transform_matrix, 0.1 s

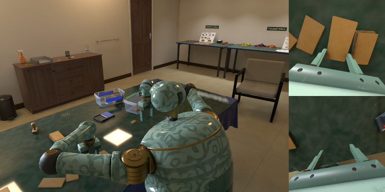R 521 -170 182, 0 0 -100, 7 -100 0, 80. L 537 240 49, 3 0 -100, -10 -99 -1, 63. Base. Camera -340 601 800, 70 -61 -38, -66 -75 -1
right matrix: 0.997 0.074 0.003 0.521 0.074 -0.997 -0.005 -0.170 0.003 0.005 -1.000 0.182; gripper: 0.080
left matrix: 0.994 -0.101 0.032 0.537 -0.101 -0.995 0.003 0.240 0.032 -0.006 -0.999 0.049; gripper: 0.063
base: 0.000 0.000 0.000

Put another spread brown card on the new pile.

right matrix: 0.997 0.074 0.003 0.521 0.074 -0.997 -0.004 -0.170 0.003 0.004 -1.000 0.182
left matrix: 0.999 -0.005 0.036 0.524 -0.005 -1.000 -0.005 0.184 0.036 0.005 -0.999 0.048; gripper: 0.058
